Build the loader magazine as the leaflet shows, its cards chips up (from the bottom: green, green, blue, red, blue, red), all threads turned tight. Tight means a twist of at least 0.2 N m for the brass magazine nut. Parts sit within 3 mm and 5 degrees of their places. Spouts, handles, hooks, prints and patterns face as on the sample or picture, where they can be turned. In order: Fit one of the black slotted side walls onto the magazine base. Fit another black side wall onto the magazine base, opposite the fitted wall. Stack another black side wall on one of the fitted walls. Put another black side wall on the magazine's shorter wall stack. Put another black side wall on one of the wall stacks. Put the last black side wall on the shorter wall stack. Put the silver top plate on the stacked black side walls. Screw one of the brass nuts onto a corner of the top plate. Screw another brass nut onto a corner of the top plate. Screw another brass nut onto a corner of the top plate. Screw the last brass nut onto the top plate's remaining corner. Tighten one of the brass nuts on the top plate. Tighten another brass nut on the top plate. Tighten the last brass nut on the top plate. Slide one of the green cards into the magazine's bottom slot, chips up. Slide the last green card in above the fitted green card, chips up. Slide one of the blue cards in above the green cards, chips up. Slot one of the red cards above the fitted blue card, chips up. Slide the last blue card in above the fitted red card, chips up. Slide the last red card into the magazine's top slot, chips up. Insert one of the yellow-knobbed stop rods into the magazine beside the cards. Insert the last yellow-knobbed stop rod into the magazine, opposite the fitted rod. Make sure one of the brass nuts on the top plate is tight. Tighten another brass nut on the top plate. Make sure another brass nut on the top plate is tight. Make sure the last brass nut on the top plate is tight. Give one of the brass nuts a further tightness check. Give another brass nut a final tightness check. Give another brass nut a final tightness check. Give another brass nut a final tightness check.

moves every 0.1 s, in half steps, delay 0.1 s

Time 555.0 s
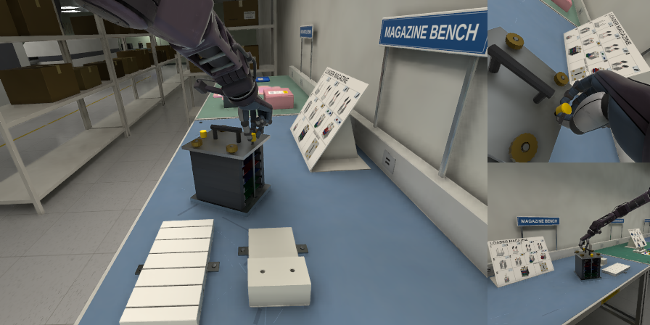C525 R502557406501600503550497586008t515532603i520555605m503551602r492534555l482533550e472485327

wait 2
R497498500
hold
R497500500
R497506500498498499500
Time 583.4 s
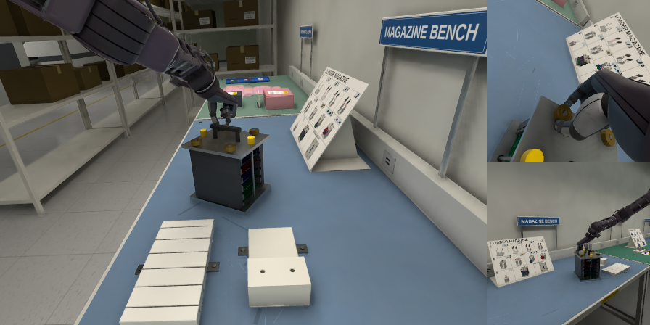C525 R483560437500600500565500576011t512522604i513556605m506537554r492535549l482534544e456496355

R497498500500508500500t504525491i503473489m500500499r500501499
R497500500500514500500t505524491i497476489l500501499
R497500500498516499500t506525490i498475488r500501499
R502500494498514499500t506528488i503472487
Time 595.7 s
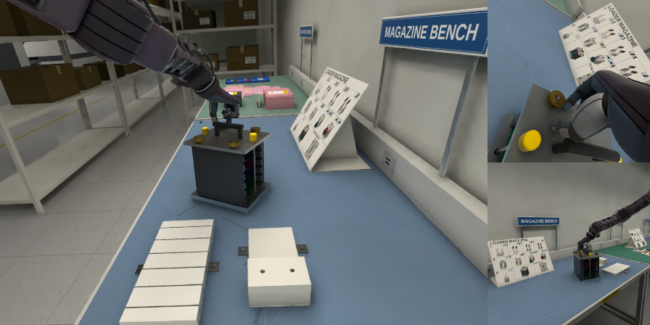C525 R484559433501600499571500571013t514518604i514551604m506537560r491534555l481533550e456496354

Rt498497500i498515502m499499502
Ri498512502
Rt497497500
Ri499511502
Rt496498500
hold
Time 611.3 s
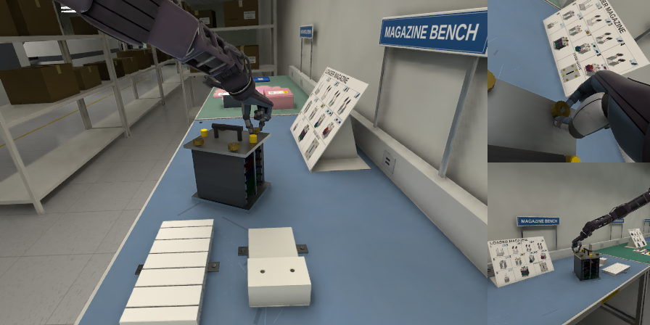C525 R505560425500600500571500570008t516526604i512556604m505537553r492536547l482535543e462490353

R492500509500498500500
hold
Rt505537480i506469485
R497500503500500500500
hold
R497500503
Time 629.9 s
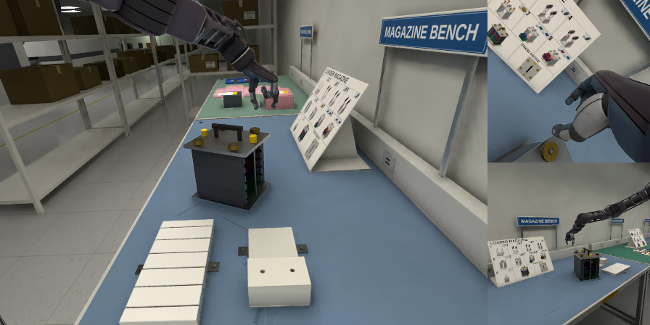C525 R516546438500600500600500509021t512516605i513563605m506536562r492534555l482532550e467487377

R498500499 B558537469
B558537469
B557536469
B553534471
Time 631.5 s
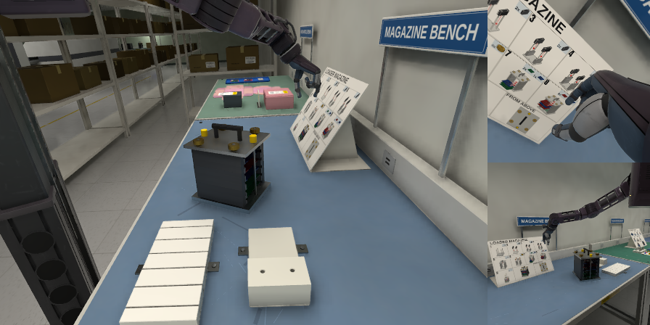C525 R547547463500600499600500491021t512516605i513563605m506536562r492534555l482532550e487487409

hold
hold
hold
hold
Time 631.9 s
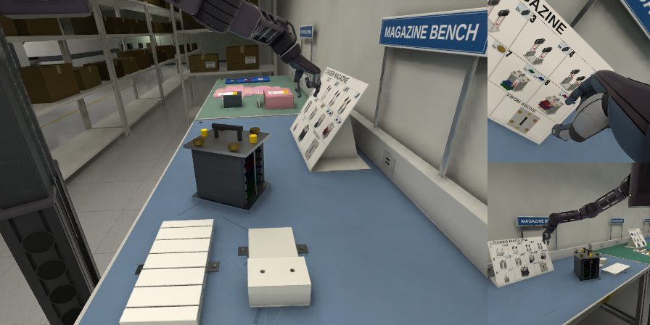C525 R547546462500600500600500491021t512516605i513563605m506536562r492534555l482532550e487488408

R483500489500488500500
R467504474500474500500
R446508452500458500500
R428510439500444500500
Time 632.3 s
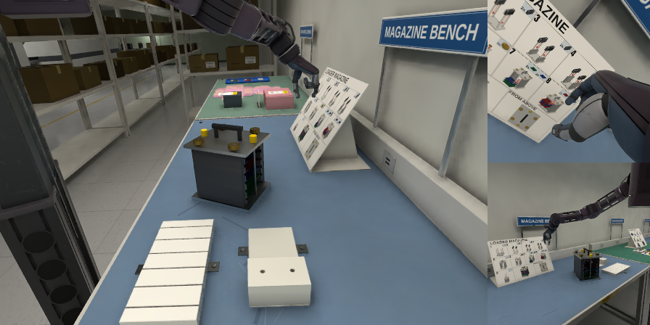C525 R544547460500600499600500502021t512516605i513563605m506536562r492534555l482532550e488490397

R414512428500432500500
R405514423500424500500e491488349
R401514422500422500500
R401514422500422503500
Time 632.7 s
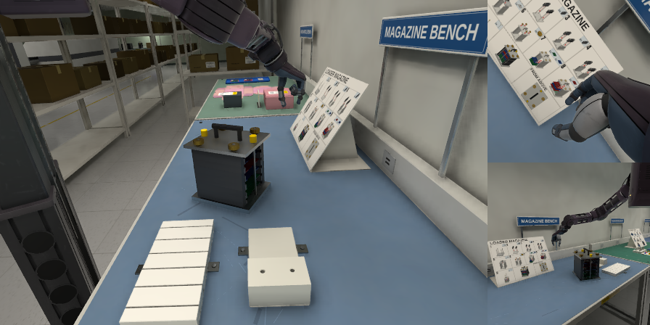C525 R528549446501600500590499544021t512516605i513563605m506536562r492534555l482532550e487490369

R403514423500422503500
R408514423500424503500
R421522436502436501500
R439530451500450500500
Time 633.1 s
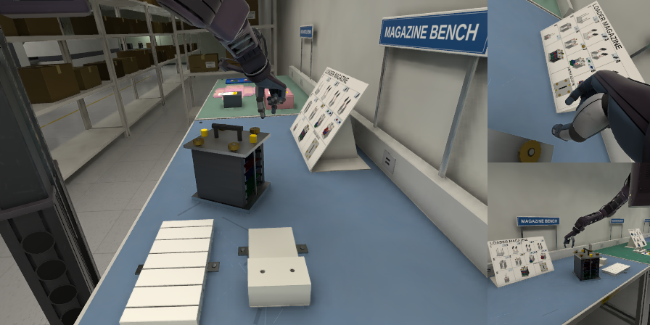C525 R511552431501600500558500581021t512516605i513563605m506536562r492534555l482532550e483482350

R467538474500472500500
R488538490
R497526500
hold
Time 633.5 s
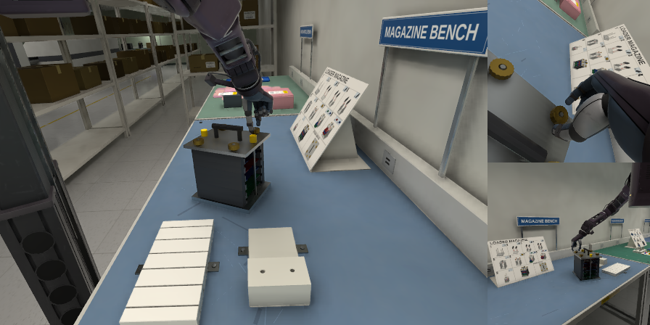C525 R505559426501600500543500590021t512516605i513563605m506536562r492534555l482532550e481483349

hold
hold
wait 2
R500498503
hold
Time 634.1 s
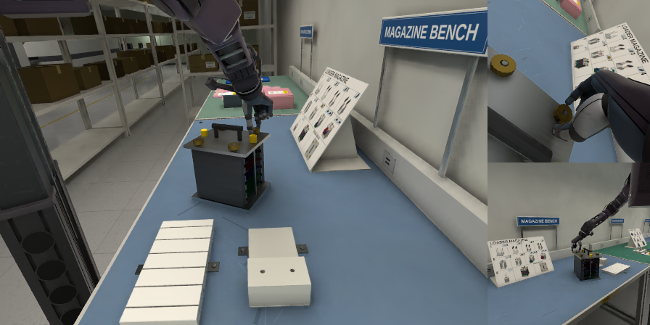C525 R505560426500600500544500590021t512516605i513563605m506536562r492534555l482532550e481483349

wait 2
Rt501506500i500495500
R496500502
Rt500506500i500495500
Rt500501500i500495500
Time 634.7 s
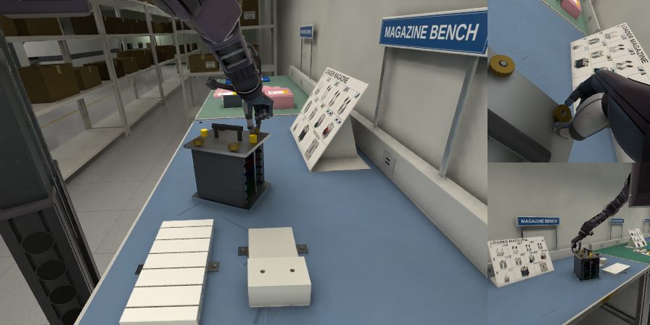C525 R505560427500600500544500590014t513520605i513559605m506536562r492534555l482532550e481483349

Ri500495500
Rt500506499i500496499
R499500502499508502500t501515496i501489496m500500498r500500499l500501498
R499500502500518500500t502522493i503482494m500500497r500500497l500500498
R499498502500526500500t502523492i503481493l501500498
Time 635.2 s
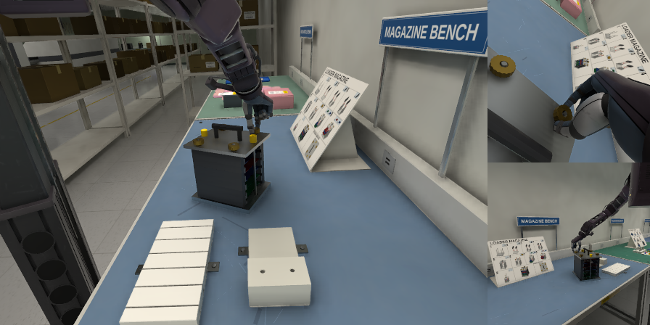C525 R505560427500600500546500589011t513522605i512556605m506537561r492534555l482533549e481484349

R499498502500526500500i503481493m500500497l501500498
R499498502500518500500r500500498
Rm500500497r500500498l500500498
Rt504522493r500500498l500500498
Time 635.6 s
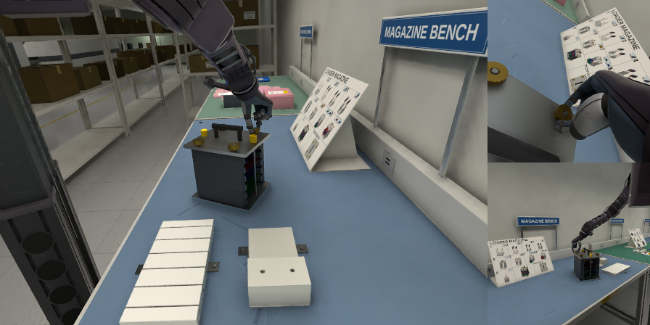C525 R505560427500600500558500581010t511523604i512556605m506537558r492534552l483533547e478487348

hold
Rt505522493m500500498r500500498l500501498
Rt506531486i505472487m500500498
Rt507537481i507466482r500501498
R499498502500504500500t508538480i507465481m500501498l500501499
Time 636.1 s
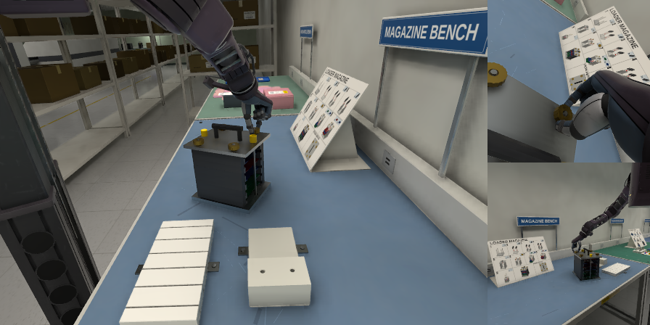C525 R505560426500600500558500581010t511523604i514555605m506537554r492534549l482534544e479487348

R500498503500508500500
R500498503500514500500r500501499e500504503
R500498503500516500500
R500498503498514499500
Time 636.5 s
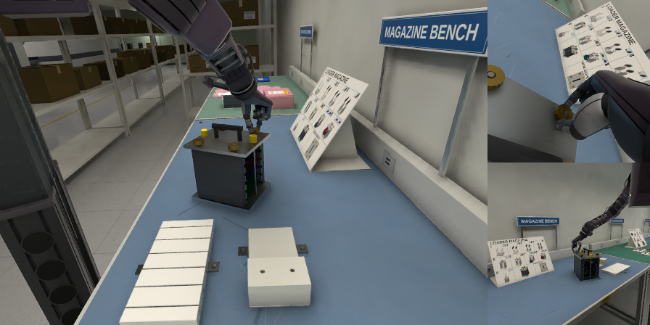C525 R505560426500600500564500577010t510524604i513555605m506538553r492535548l482535543e478488348

hold
hold
hold
R499498502500508500500
R500498503500514500500
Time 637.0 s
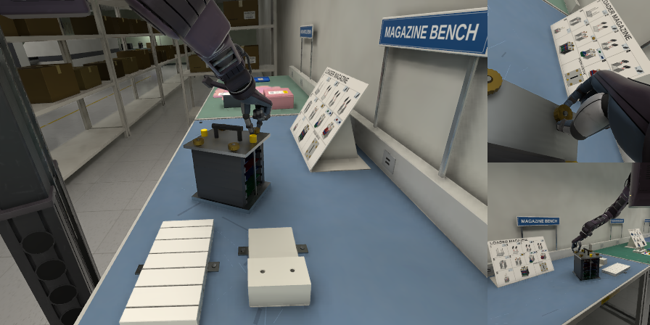C525 R505560427500600500566500575010t510523604i513555605m506538553r492536547l482535543e478488349

R500500503500518500500t511538480l500501499
R502498501500518500500
R500498500500514500500
hold
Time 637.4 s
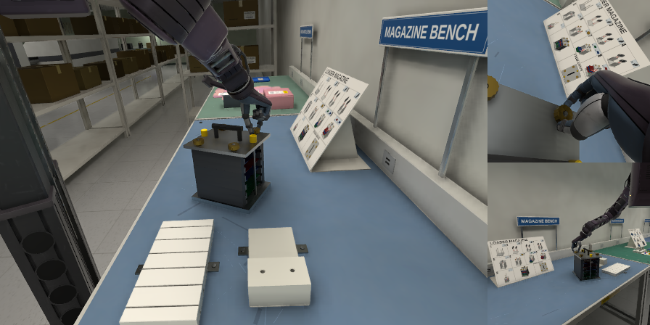C525 R505560427500600500574500567010t509524604i514555605m506538553r492536547l482535542e477490349

hold
hold
R499498502500506500500t513538479
R499500502500510500500
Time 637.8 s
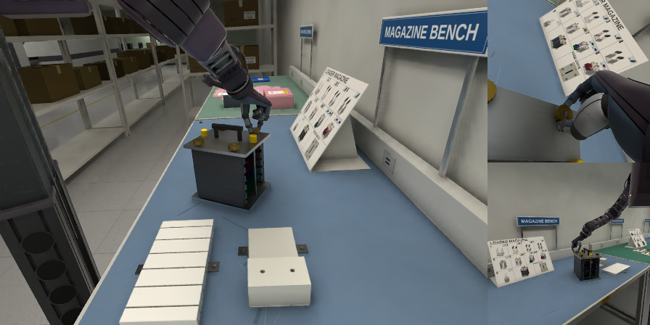C525 R505560427500600500576500565010t509524604i514555605m506538553r492536547l482535542e476491349

R499500502500514500500
R499498502498514499500
Rt514538479
R500498503500506500500
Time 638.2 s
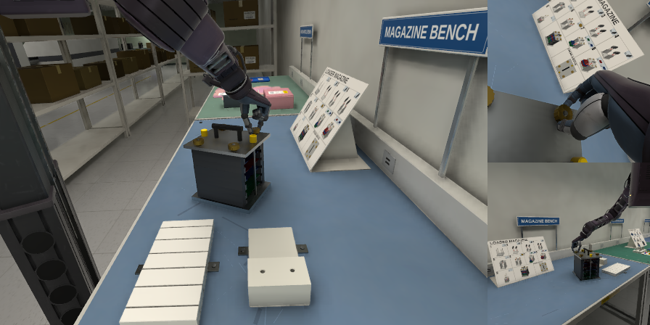C525 R505560427500600500580500559010t509524604i514555605m506538553r492536547l482535542e476492350

hold
hold
R499500502500504500500
R499500502500508500500
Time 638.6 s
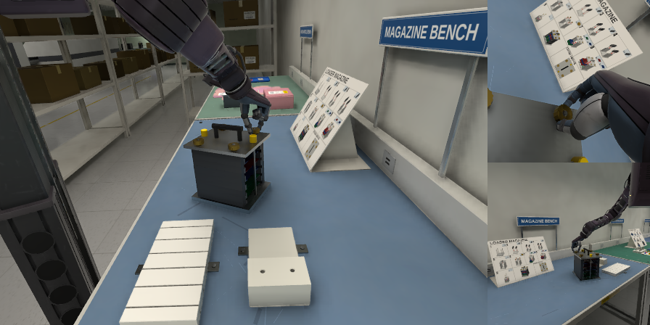C525 R505560427500600500581500559010t510524604i514555605m506538553r492536547l482535542e476492350

R499498502500510500500t515539479
R499498502498510499500
R499500502497508500500
hold
